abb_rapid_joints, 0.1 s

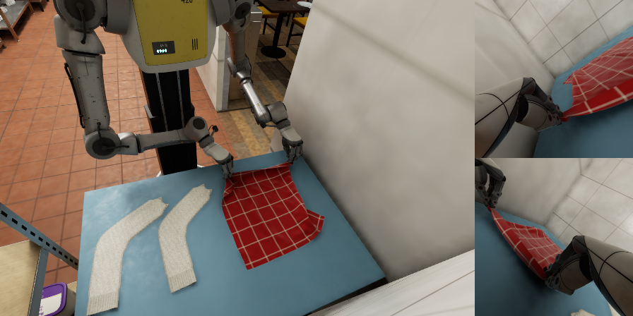R joints 18 17 -91 97 -46 -72 92, 387 89 888, 40 12 -91, 86 28 42, 0, tips 17 39 135, 25 53 135, 6 52 136, -11 51 132. L joints -27 22 -9 110 -6 -20 27, 431 390 888, 42 2 -91, -91 -3 -42, 0, tips 18 -47 135, 26 -55 136, 7 -50 135, -11 -52 132. Torso joints 930. Base. Camera 872 -219 1642, -54 38 -75, 48 87 10
T_ROB_R: MoveAbsJ [18.1,16.8,-90.7,96.9,-46.1,-72.2,92.1], vmax, fine, tool0;
T_ROB_R: g_MoveTo 0.0;
T_ROB_R: Set_thumb [16.6,39.4,134.9];
T_ROB_R: Set_index [24.9,52.6,135.2];
T_ROB_R: Set_middle [6.4,52.0,135.7];
T_ROB_R: Set_ring [-11.2,51.2,131.6];
T_ROB_L: MoveAbsJ [-26.7,22.3,-8.7,109.9,-6.5,-20.5,27.1], vmax, fine, tool0;
T_ROB_L: g_MoveTo 0.0;
T_ROB_L: Set_thumb [17.9,-46.8,134.7];
T_ROB_L: Set_index [26.0,-55.5,136.2];
T_ROB_L: Set_middle [7.1,-50.0,135.2];
T_ROB_L: Set_ring [-11.0,-51.8,131.7];
Set_torso [929.6];
Set_base [0.0,0.0,0.0];

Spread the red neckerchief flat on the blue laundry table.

T_ROB_R: MoveAbsJ [18.0,16.6,-91.7,93.9,-47.5,-70.9,95.2], vmax, fine, tool0;
T_ROB_R: Set_thumb [18.6,57.9,129.0];
T_ROB_R: Set_index [22.0,41.9,131.2];
T_ROB_R: Set_middle [5.9,46.3,132.8];
T_ROB_L: MoveAbsJ [-26.8,20.8,-8.2,106.9,-7.0,-17.1,26.2], vmax, fine, tool0;
T_ROB_L: Set_thumb [20.1,-63.6,127.8];
T_ROB_L: Set_index [22.4,-43.3,131.4];
T_ROB_L: Set_middle [6.5,-46.3,133.3];
Set_base [0.0,-0.1,0.0];
